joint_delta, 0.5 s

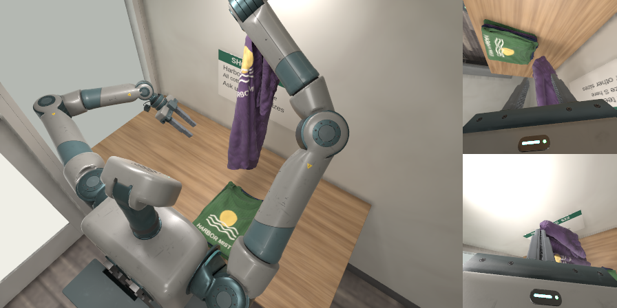R joints 128 5 -73 68 -104 85 -82, 700 97 908, 79 25 -56, -20 -76 -62, 3. L joints 96 78 -95 116 -62 52 -34, 552 309 428, 27 -65 -71, 90 44 -6, 60. Torso joints 936. Base. Camera -66 -299 1319, 53 33 -78, 57 -82 4

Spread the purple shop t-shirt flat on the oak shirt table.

R504432489438492471442497 L501499500501499499502500
